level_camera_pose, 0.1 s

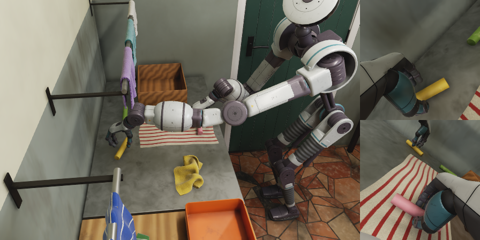R 98 1082 1404, -7 100 -1, -99 -7 -9, 25, tips 22 33 153, 30 79 154, 5 78 155. L -309 1066 1212, 1 100 0, 97 -1 -24, 50, tips 21 -23 153, 30 -94 155, 6 -95 154. Base. Camera 1913, 0 60 80, 100 1 0
R525771601493600499401493491025t500500500i500500500m500500500 L423766553501600500597499476050t500500500i500500500m500500500 B500500500

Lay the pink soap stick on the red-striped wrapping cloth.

R525771601493600499401493491026t500499500i500501500m500501500 L423768553501600500597499476045t500498500i500503500m500504500
